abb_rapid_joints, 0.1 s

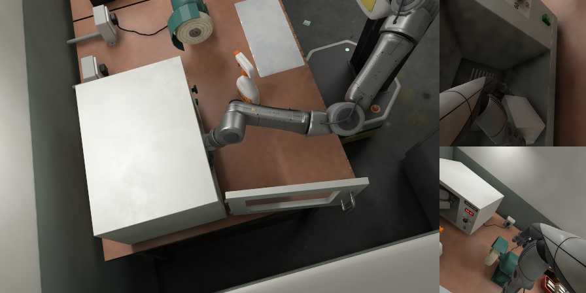R joints 106 59 -63 100 -96 94 -116, 574 -96 1189, 0 0 -100, 100 0 0, 104, tips 9 -10 133, 25 112 135, 7 113 135, -11 113 131. L joints 50 48 -38 73 46 -54 -18, 842 419 849, 29 39 -87, -80 60 0, 80, tips 11 -3 134, 25 -99 136, 6 -98 136, -11 -97 131. Torso joints 637. Camera 748 839 2015, 1 -36 -93, -96 25 -11
T_ROB_R: MoveAbsJ [106.2,58.8,-62.5,100.0,-96.3,93.6,-115.6], vmax, fine, tool0;
T_ROB_R: g_MoveTo 103.7;
T_ROB_R: Set_thumb [8.8,-10.0,133.1];
T_ROB_R: Set_index [24.9,112.2,134.9];
T_ROB_R: Set_middle [6.5,112.7,135.3];
T_ROB_R: Set_ring [-11.4,113.1,131.3];
T_ROB_L: MoveAbsJ [50.0,47.7,-37.6,73.1,46.3,-53.8,-18.1], vmax, fine, tool0;
T_ROB_L: g_MoveTo 79.9;
T_ROB_L: Set_thumb [10.8,-2.8,133.8];
T_ROB_L: Set_index [24.8,-99.4,135.7];
T_ROB_L: Set_middle [6.5,-98.3,135.5];
T_ROB_L: Set_ring [-11.3,-96.6,131.1];
Set_torso [636.8];

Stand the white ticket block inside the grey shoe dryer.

T_ROB_R: MoveAbsJ [106.2,58.9,-62.5,100.1,-96.3,93.7,-115.6], vmax, fine, tool0;
T_ROB_L: MoveAbsJ [51.4,46.1,-38.2,69.2,46.4,-51.9,-19.8], vmax, fine, tool0;
T_ROB_L: g_MoveTo 65.2;
T_ROB_L: Set_thumb [9.8,-25.8,132.8];
T_ROB_L: Set_index [24.2,-86.3,135.6];
T_ROB_L: Set_middle [6.3,-93.0,135.3];
T_ROB_L: Set_ring [-11.3,-92.9,131.2];
